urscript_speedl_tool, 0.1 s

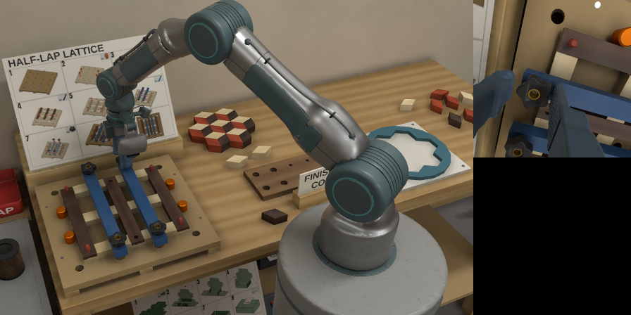R -272 980 1259, 0 100 0, 42 0 -91, 47. Base. Camera 1077, 1 60 80, 100 -2 0

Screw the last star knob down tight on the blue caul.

speedl(in_tool([0.045, -0.006, 0.004, -0.02, 0.00, -2.20]), a=5)
rq_move(123)
set_base([0.000, 0.000, 0.00])
